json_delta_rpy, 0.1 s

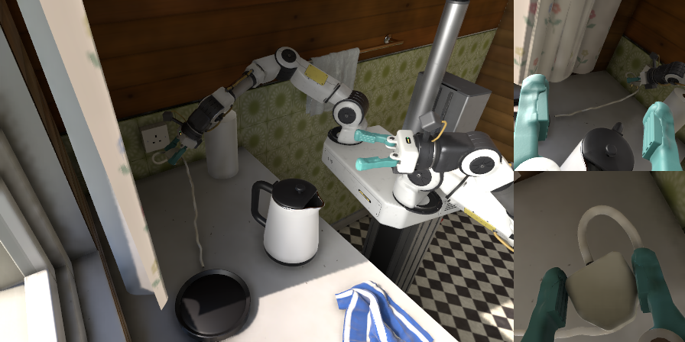R 669 -230 171, 70 -7 -71, 1 -99 10, 48. L 354 252 410, 85 -52 -7, -51 -85 11, 72. Camera 723 674 747, -28 -75 -60, -94 35 0

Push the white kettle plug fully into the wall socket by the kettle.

{"right": {"position": {"x": -1.2, "y": -0.6, "z": 1.9}, "rotation": {"roll": -0.2, "pitch": 0.2, "yaw": 3.6}, "grip": 0.53}, "left": {"position": {"x": -0.1, "y": -0.4, "z": 0.1}}}
